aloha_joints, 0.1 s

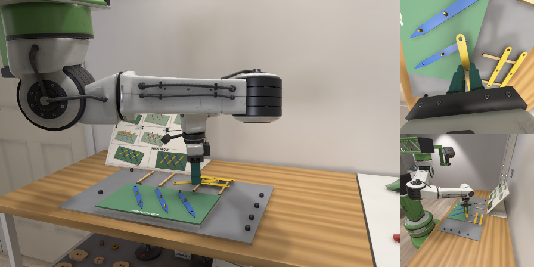R joints 61 87 -102 107 -97 79 -72, 743 -55 76, 1 0 -100, 87 48 0, 15. Torso joints 414. Base. Camera -76 -484 461, 87 43 -25, 44 -90 -4
[1.072, 1.519, -1.789, 1.867, -1.692, 1.375, -1.264, 0.16, 0.414, 0.000, 0.000, 0.000]

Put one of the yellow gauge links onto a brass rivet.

[1.122, 1.532, -1.818, 1.977, -1.702, 1.359, -1.433, 0.00, 0.414, 0.000, 0.000, 0.000]
